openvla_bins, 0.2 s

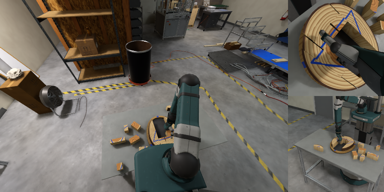R 265 313 949, 59 44 67, -79 50 36, 0, tips 109 56 58, 22 52 77, 5 53 80. Base. Camera 976, 0 -65 -76

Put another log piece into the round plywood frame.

125 114 113 128 126 126 0 128 128 128 128 128 128 128 128 128 128 128 128
